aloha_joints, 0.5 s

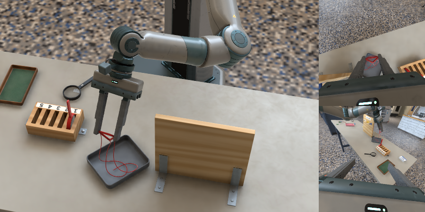R joints 48 31 -24 108 -86 84 -32, 595 -73 243, 6 86 -51, 100 -6 3, 128. L joints 51 57 -32 95 -136 90 45, 714 565 166, 51 27 -82, 47 -88 0, 48. Torso joints 719. Camera 1168 1335 1322, -41 -50 -76, -77 64 0
[0.896, 0.994, -0.557, 1.659, -2.380, 1.579, 0.792, 0.37, 0.840, 0.540, -0.419, 1.889, -1.493, 1.467, -0.551, 1.00, 0.719]

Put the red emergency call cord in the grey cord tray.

[0.751, 1.026, -0.554, 1.684, -2.366, 1.494, 0.836, 0.34, 0.840, 0.540, -0.419, 1.889, -1.493, 1.467, -0.552, 1.00, 0.719]
